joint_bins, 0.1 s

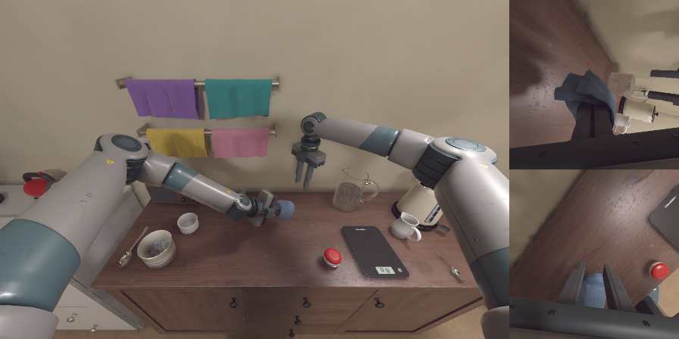R joints 94 31 -93 79 93 -89 105, 710 -204 334, 0 0 -100, -84 -54 0, 35. L joints 95 15 -127 105 -4 -27 -156, 641 -131 244, 45 -71 -54, 39 -38 84, 3. Torso joints 751. Base. Head 0 35. Camera 146 -1 801, 82 0 -58, 0 -100 0

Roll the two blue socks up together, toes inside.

127 130 128 128 128 128 127 69 129 124 125 126 125 127 125 9 128 128 128 128 128 128
